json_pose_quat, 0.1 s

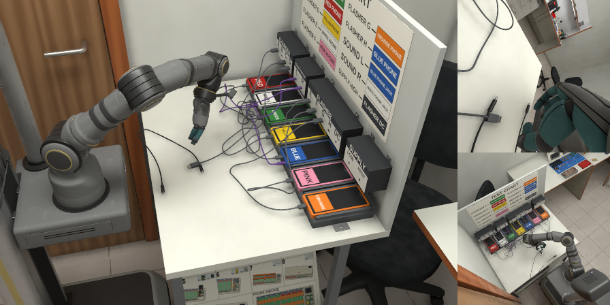R 382 86 902, -34 10 -93, -30 -95 0, 15, tips 14 20 90, 14 59 91, 5 37 63. Base. Camera 256 -980 1760, 16 74 -65, 98 -22 -1
{"arm": {"position": [0.382, 0.086, 0.902], "rotation": [0.026, -0.972, 0.150, 0.181], "gripper": 0.015, "thumb": [0.014, 0.020, 0.090], "index": [0.014, 0.059, 0.091], "middle": [0.005, 0.037, 0.063]}, "base": [0.000, 0.000, 0.000]}

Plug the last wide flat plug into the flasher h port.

{"arm": {"position": [0.381, 0.086, 0.895], "rotation": [0.008, -0.962, 0.034, 0.269]}}
